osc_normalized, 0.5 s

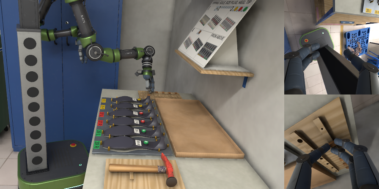R 555 -287 833, 26 -5 -96, 65 75 14, 4, tips 0 -11 144, 12 14 147, -12 4 145. L 197 27 961, -3 -42 -91, -43 -81 39, 58, tips 0 39 146, 12 -37 147, -12 -37 147. Base. Camera -158 -1576 1321, 43 84 -33, 90 -42 9

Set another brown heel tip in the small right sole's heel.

[-0.112, -0.229, 0.342, -0.022, -0.119, 0.001, 1.00, 0.000, -0.007, 0.005, 0.000, 0.000, 0.000, 0.000, 0.000, 0.000, 0.000, 0.000, 0.000, 0.000, 0.000, 0.000, 0.08, 0.000, 0.000, 0.000, 0.000, 0.000, 0.000, 0.000, 0.000, 0.000, 0.000, 0.000, 0.000]
